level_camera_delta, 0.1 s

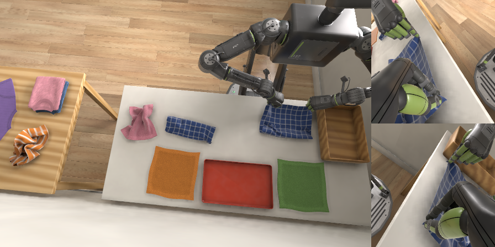R 484 1074 455, 1 100 1, 99 0 -10, 0, tips 14 39 125, 17 50 125, 7 44 64, -10 42 57, -22 41 52. L 698 1074 430, 0 100 0, 100 0 -10, 0, tips 15 -39 125, 17 -52 126, 6 -44 63, -10 -41 57, -21 -41 52. Base. Camera 1125, 0 96 29, 100 0 0

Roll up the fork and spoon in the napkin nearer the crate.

R497481490500500500500t505535482i507469481m500501499r499501499l500500500 L499481491500500500501t505466483i507534481m500500500r499499500l500499500 B500500500
